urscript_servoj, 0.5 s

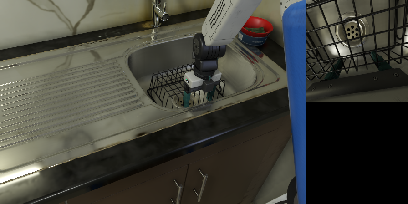R joints 12 41 113 1 27 -12, 764 -140 730, -1 1 -100, 0 -100 -1, 84. Camera 187 334 1428, 63 -33 -70, -43 -90 4
servoj([0.2069, 0.7118, 1.9637, 0.0134, 0.4772, -0.2167])
rq_move(60)

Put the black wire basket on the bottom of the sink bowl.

servoj([0.2058, 0.7237, 1.9686, 0.0085, 0.4460, -0.2118])
rq_move(84)
